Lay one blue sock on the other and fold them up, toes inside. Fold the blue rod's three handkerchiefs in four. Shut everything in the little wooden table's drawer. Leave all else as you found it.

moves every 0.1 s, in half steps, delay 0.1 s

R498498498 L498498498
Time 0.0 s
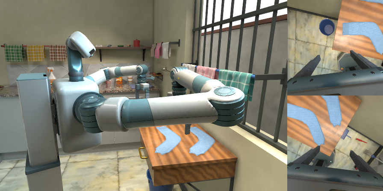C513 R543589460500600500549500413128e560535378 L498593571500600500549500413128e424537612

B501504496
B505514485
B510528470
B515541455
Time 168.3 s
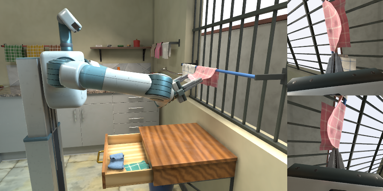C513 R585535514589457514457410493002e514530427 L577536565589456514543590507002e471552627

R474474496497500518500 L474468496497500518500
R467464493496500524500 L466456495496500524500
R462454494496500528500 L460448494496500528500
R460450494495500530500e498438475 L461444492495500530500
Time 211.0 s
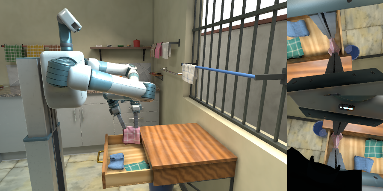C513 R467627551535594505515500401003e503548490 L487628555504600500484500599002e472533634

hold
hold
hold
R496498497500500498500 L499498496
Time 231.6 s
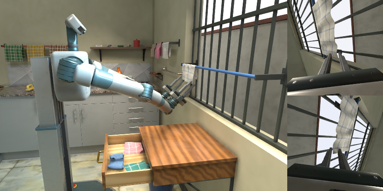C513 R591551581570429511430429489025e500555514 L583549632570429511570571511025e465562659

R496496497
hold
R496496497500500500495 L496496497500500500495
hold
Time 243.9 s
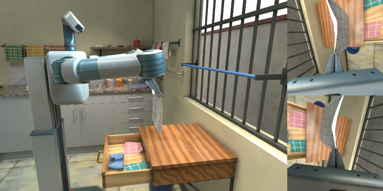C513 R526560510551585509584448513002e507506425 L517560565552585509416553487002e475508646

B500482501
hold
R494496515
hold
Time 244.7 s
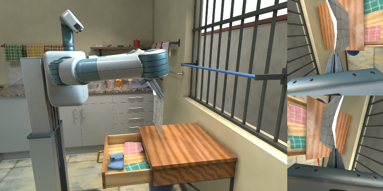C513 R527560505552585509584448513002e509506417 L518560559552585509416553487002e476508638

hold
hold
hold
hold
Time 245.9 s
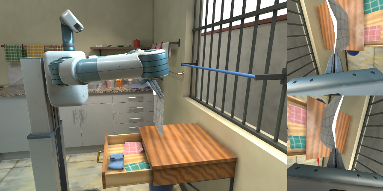C513 R527560505552585509584448513002e509506416 L518560559552585509416553487002e476508638

hold
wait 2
R494500497 L496500499
R492504497 L492504499
R487510492 L486512498
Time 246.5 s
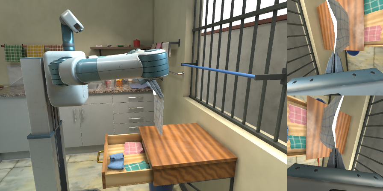C513 R527560505552585509584448513002e509506416 L518560559552585509416553487002e476508638

R482518489 L480518499500500502500
R478524486 L476526498
R476532488498500502500 L474532498499500504500
R475536490 L474538496
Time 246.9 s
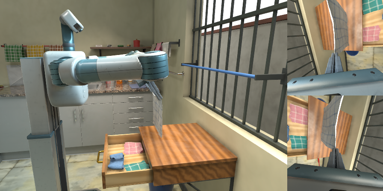C513 R525563503552585509584448513002e509508415 L516563559552585509416552487002e476509638

R475540492497502504500 L476540496499500504500
R479542495499502504500 L478542497
R483542495 L482542497499500504500
R490542498499500504500 L492542499
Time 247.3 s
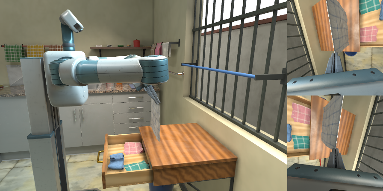C513 R522568502551586508585449513002e509511415 L513568559550586508415551486002e476513638

R500540500 L504540501
R512540502 L516538503
R522538503 L525536506
R530536505 L529534507
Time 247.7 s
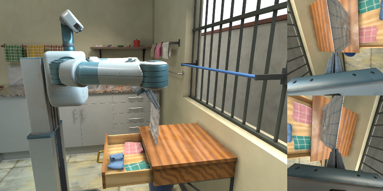C513 R522575502549587507586450514002e509516415 L513576559549587508414550486002e477518638

R532534505 L532534505
R532532505 L532532505
R532530503 L532530505
R532530505 L532530505
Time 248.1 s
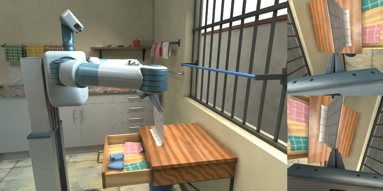C513 R527581503549587507586451514002e509520415 L518581560549587508414550486002e476522638

R534530505 L532530505
R534530505 L533530507
R534530505 L534528505
R532530505 L533528507
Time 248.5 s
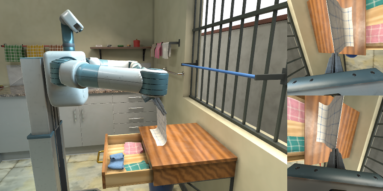C513 R532586504549587507586450514002e509523415 L524586560549587508414550486002e476525638

R534530505 L532530505
R534528505 L532530505
R534528505e501512506 L532530505
R534530505 L532530505
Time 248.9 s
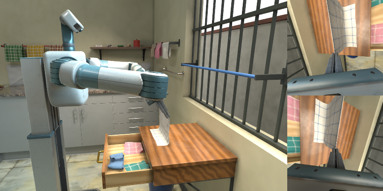C513 R538591505549587507586451514002e509526415 L529591561549587508414550486002e476528638

R532530505 L531530507
R532530505 L532530505
R532530505 L534528505e503512494
R534530505 L534528505e503512494
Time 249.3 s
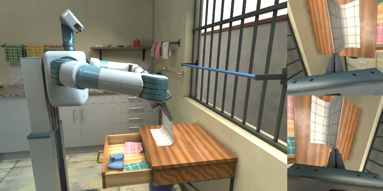C513 R543595506549587507586451514002e509528416 L534596562549587508414550486002e476531638

R534530505 L532530505e503512494
R532530505 L531530507
R532530505 L531530507
R532530503 L531530507
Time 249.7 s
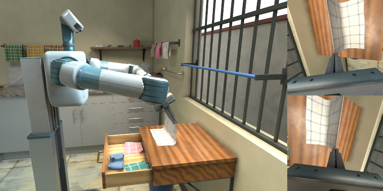C513 R548600507549587508586451514002e509531417 L540600563549587508414550486002e476532636

R532530505 L532530505
R530528503 L530528505
R526526504 L526524504
R520518503 L520518503
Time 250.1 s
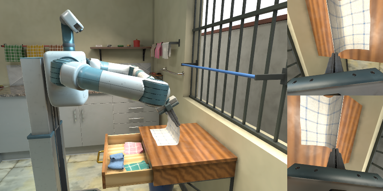C513 R553605507549587508586450513002e509533419 L545605564549587508414550486002e477535635

R514512502 L512512502
L506506501
R502502500 L502502500
hold
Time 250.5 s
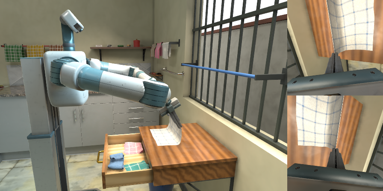C513 R556607508549587508586450514002e509535420 L547607564549587508414550486002e477536634

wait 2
R494500499 L496502501
R492504501500500498500 L492504501
R484510501 L484510499500500498500
R478516500501500496500 L476516498501502496500
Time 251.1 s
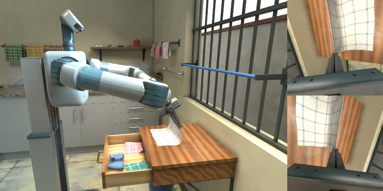C513 R556608508549587508586450514002e509535420 L547608564549587508414550486002e477537634

R468522499501500494500 L468522497501502494500
R462524498501500492500 L462524496501502492500
R458524495502500490500 L459524493501500492500
R455524493502500490500 L455524493502500490500
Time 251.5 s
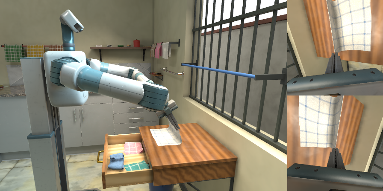C513 R552611508552585508584448513002e509538419 L543611564552585508416552487002e475539636

R453524492502500490500e491526493 L455522493502500490500
R455522493502500488500 L453524492502500488500
R455524493502500488500 L455524493502500488500
R455526493502500488500 L455526493502500488500
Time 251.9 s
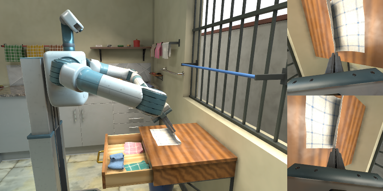C513 R545615507556582509581443513002e507543418 L537615563556582509419557488002e473544637

R457528493502500486500 L457526493502500486500e488534498
R459528493502500486500 L459528493502500486500e488536498
R459528493502500486500 L459530493502500486500e488536496
R459530493502500486500 L459530491502500486500
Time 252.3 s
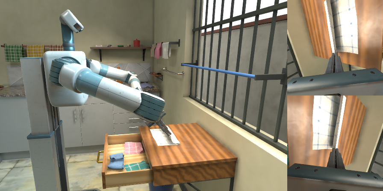C513 R539619506562578510577437512002e505548417 L530619562562578510423562488002e471549637

R459530493502500488500 L459530493502500488500
R459532493502500488500 L459530493502500488500
R459530493502500490500 L459532493502500490500
R460530494502500490500 L460530494502500490500
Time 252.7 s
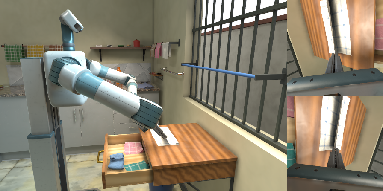C513 R533624505567574511573432512002e503555417 L524624561567574510427567489002e469556636

R462528494 L462530494501500492500
R468526495 L468526495
R474522496 L474522496
R482516497500500498500e495512503 L482514497
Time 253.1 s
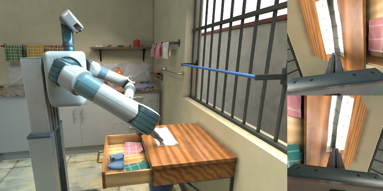C513 R527629504570571511570430511002e500561417 L519629560570571511430571489002e467562635

Re499504504 L488508498
hold
hold
hold
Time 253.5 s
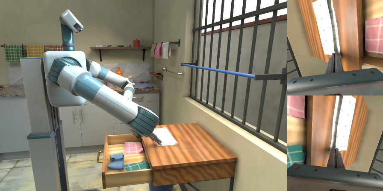C513 R526631504570570511570429511002e499562417 L516631560570571511430571489002e466564635

R496498499
R496498499500500500510 L496498499500500500510
R496496499 L496496499
R496492499 L496492499
R494492499 L494492499
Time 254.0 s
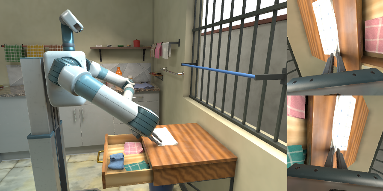C513 R525631503570570511570429511012e499562417 L516631559570571511430571489012e466564635

R490492498 L492492499
R486494498 L486494498
R482494497 L482494497
R478494497 L478494497
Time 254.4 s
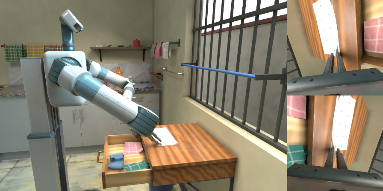C513 R524630503570570511570429511012e499562417 L515630559570571511430571489012e466564635

R476494496500500500503 L476494498500500500503
R472494496 L474494498e500502498
R472492496 L472492496e502500498
R478486497502502502500 L478486497502502502500
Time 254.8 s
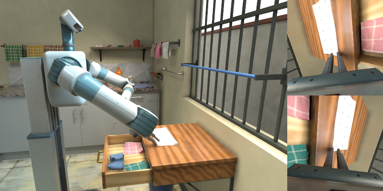C513 R521629503570571511570429511015e499563417 L512629559570571510430571489015e465564635

R486478500503504507503 L486480496503504507503
R493464503506510513500 L493466495506508515500
R495452505511516520504 L497454493509514522504
R497452508515522523500e514472502 L499452492512520528500
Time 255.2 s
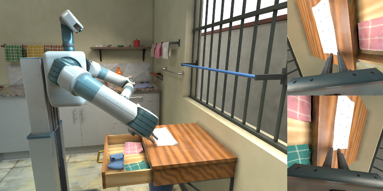C513 R519626503568573511573432508022e499563417 L510626558567573510427568492022e466563635

R496460510518528525500 L502458490515528533500
R498472514519532523500 L507468491515534533500
R499480518521536524505 L516476490515538531505
R500488522521538522500 L524482490514540529500
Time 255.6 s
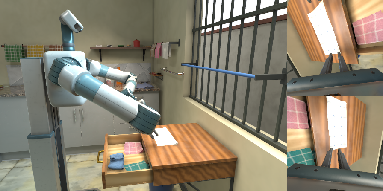C513 R518620504559580509581442491027e501560417 L511620557556583507417555508027e471552635

R502490525521540522503 L530486491514542529500
R502492527521540520500 L536488490514542529500
R504494527519540519503 L542488489514542529505
R503496529519540519500 L547490487514542529500e532434475
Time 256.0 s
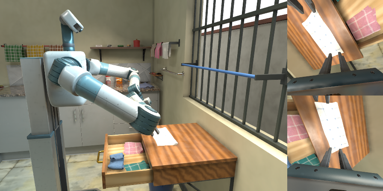C513 R519619508551586506582453468033e501562420 L515618556544590503414541531032e475541636

R505496531521540520503 L549490486514542527503
R503496533521540520500 L547492483514542527500
R503496533521540520500 L545494483512542526500
R501496533519542519500e501516533 L542494480510542526500
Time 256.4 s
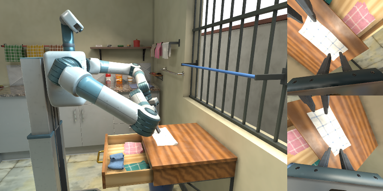C513 R520618513543590506577466446036e501565425 L523617554531595503419525552035e480532632

R501498531515542519500 L540496478508544526500
R499500532514544516500 L537498473506546523500
R499502532512544516500 L535500469503548521500
R499504532512544516500 L534502465501548520500
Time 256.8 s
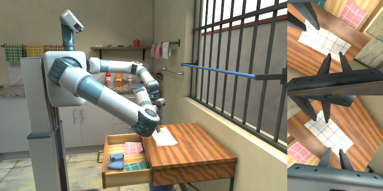C513 R520618518535594505566479428036e501568430 L529617550518598502430511571035e484527625

R499504532512544516500e503508543 L533504461499548520500
R497506534512544516500e510496540 L531508458499548520500
R496510536512546516500e508496540 L531512456499548520500
R498512538512546516500 L531518456501548520500
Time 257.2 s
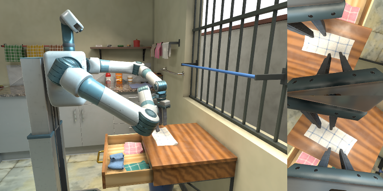C513 R520619522529596503551487415036e501570437 L534618545508600499447505585035e488527617

R500516538512544516500 L531520456499548518500
R500520536510542514500 L527526458499544518500
R501526535508538511500 L524530461497540516500
R502530529507530509500 L517532470498532512500
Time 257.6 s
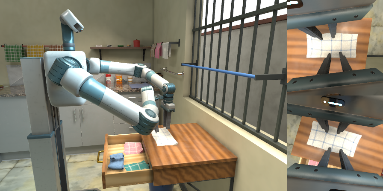C513 R521622528520598503527497404036e501572443 L539622538495600498472500596035e492530606

R501530520505520505500 L511532480497522508500
R500522512502512502500
L501512496500506502500
R497502504500502500500
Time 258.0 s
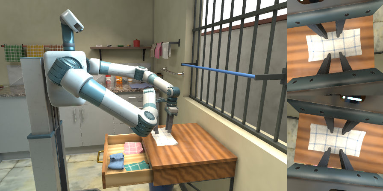C513 R521627532517598503516500401036e499576447 L542627535490599498483501599035e494535598

hold
hold
hold
R498510500 L500510500
R498522502 L500520500
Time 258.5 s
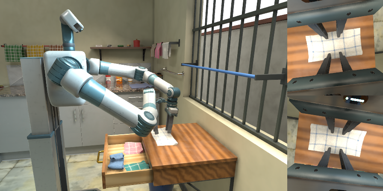C513 R521627532517598503515500401036e499576448 L542627535490599498484500599035e494536597

R498532502 L500530498e501518484
R498532502 L500530498
R498522502
L498510498
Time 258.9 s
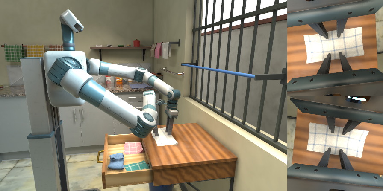C513 R521631532517598503516500401036e498578447 L542631535490599498484500599035e494538596

R498502500
hold
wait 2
R500502500 L498502500
L496506499
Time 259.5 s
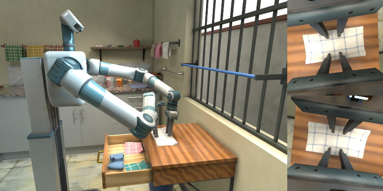C513 R521633532517598503516500401036e498579447 L542633534490599498484500599035e494538595

R500504500 L496508499
R500504500 L496510501
R498504500 L496510501
R498504500 L496510501
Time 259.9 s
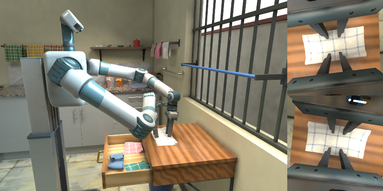C513 R521633532517598503516500401036e497579447 L542634534490599498484500599035e494539595

hold
R500504500
R500506500 L496508501
hold
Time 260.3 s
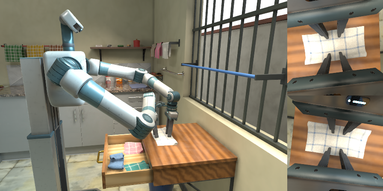C513 R521633532517598503516500401036e497579447 L542634534490600498484500599035e494539595

L496506501
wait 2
R500506500500500500495 L496506501500500502496
hold
R498504500
hold
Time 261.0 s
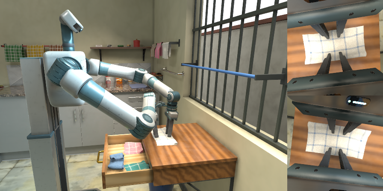C513 R521633532517598503516500401031e497579447 L542634534490599498484500599035e494539595

R498506500
hold
R498506500500500500496 L498506500500500500495
hold
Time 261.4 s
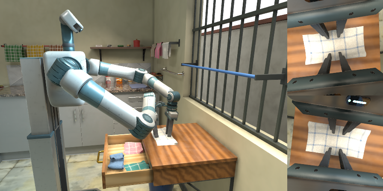C513 R521633532517598503516500401030e497579447 L542634534490599498484500599027e494539595

hold
hold
R498504500500500500495 L496508501500500500495
R498506500
R500506500500500500495 L496506501500500500495
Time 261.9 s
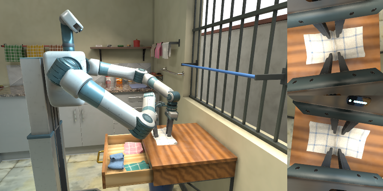C513 R521633532517598503516500401023e497579447 L542634534490600498484500599022e494539595

hold
R498506500500500500495 L498506502500500502495
hold
R498506498500500500496 L498506500500500502496
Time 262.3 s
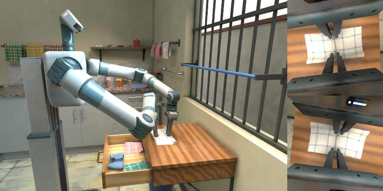C513 R521633532517598503516500401013e497579447 L542634534490600498484500599014e494539595

hold
R498506498500500500495 L496508499500500500495
R498506500500500500495 L496506499500500500495
L496506501
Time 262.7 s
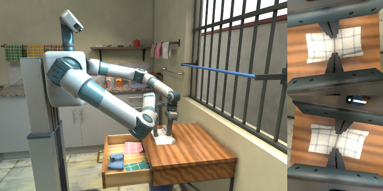C513 R521633532517598503516500401003e497579447 L542634534490599498484500599002e494540595

hold
hold
R498506500500500500490
hold
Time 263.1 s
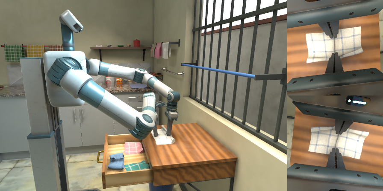C513 R521633532517598503516500401003e497579447 L542634534490600498484500599002e494539595

L496508501
hold
L496506501
hold
hold
hold
L496508501
hold
L496506501
hold
hold
L496508501
hold
L496506501
hold
hold
L496508501
hold
L496506501
hold
hold
L496508501
hold
L496506501
hold
hold
hold
L496508501
hold
L496506501
hold
hold
hold
L496508501
hold
L496506501
hold
hold
hold
L496508501
hold
L496506501
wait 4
L496508501
hold
hold
R498502500 L496502501
R498494498 L496494501
R498478498 L495478503
R498458498498500500500 L495458503
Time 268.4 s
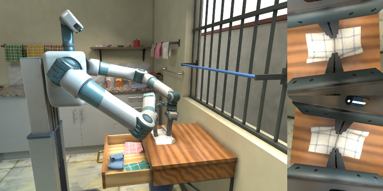C513 R521633532517598503516501401003e497579447 L542634534490600498484500599002e494540595

R496438499 L495438503
R494426499e529452507 L493426503
R494422499e542428501 L495420503
R496416499500500498500e554404494 L494416501
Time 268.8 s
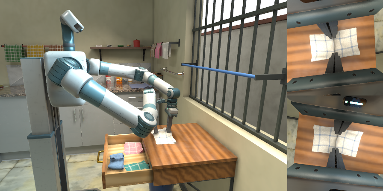C513 R521626532517598503516500401003e499576448 L541627535490599498484500599002e494536598

R494414499500500498500e556390493 L494414499
R492412499501500496500e547398495 L492412499
R488418498e539406496 L490416498500500498500
R484426497501500496500e531416497 L484424497
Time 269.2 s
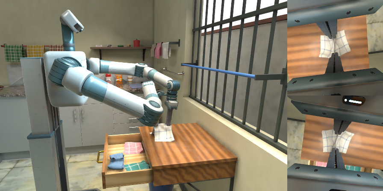C513 R521615532519598503516500401003e507561447 L541616535490599498484500599002e494528600

R472438496501502494500e525430498 L472436496501500496500
R459448493501500494500e521436497 L459446493
R439458488501500492500e516446501 L441458491501500496500
R425466488501500492500e515444504 L425466490501500496500
